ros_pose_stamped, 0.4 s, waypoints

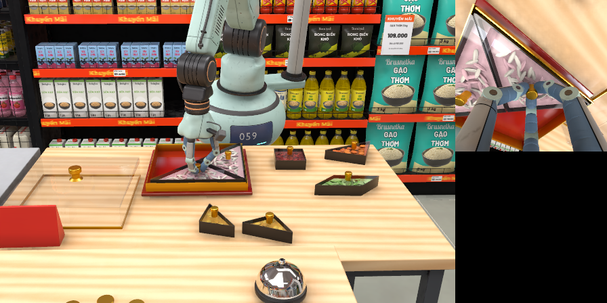R 357 -256 876, -1 -1 -100, -12 -99 1, 9, tips 0 -12 145, 12 7 146, -10 6 146. Base. Camera 1453 -523 1414, -87 28 -40, 30 95 0
pose: {position: {x: 0.3569, y: -0.2556, z: 0.8758}, orientation: {x: 0.998, y: -0.062, z: -0.006, w: 0.006}}
gripper: {position: 0.0087}
thumb: {thumb_x: 0.0000, thumb_y: -0.0118, thumb_z: 0.1453}
index: {index_x: 0.0117, index_y: 0.0070, index_z: 0.1455}
middle: {middle_x: -0.0100, middle_y: 0.0061, middle_z: 0.1457}
base: {forward: 0.0000, left: 0.0000, turn_left: 0.000}

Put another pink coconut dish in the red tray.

pose: {position: {x: 0.3569, y: -0.2555, z: 0.8791}, orientation: {x: 0.998, y: -0.062, z: -0.006, w: 0.005}}
gripper: {position: 0.0241}
thumb: {thumb_x: 0.0000, thumb_y: -0.0214, thumb_z: 0.1456}
index: {index_x: 0.0199, index_y: 0.0113, index_z: 0.1460}
middle: {middle_x: -0.0192, middle_y: 0.0108, middle_z: 0.1462}
